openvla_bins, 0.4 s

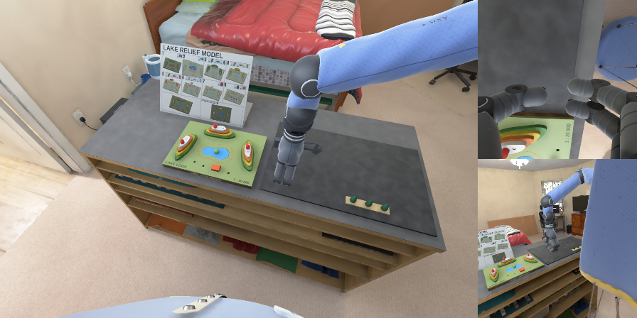R 153 47 766, 0 63 78, -30 74 -60, 23, tips 0 -24 158, 15 22 160, -15 22 160. Base. Camera 718, 0 -62 -78

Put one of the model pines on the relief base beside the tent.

200 144 115 128 128 128 39 128 128 128 128 128 128 128 128 128 128 128 128
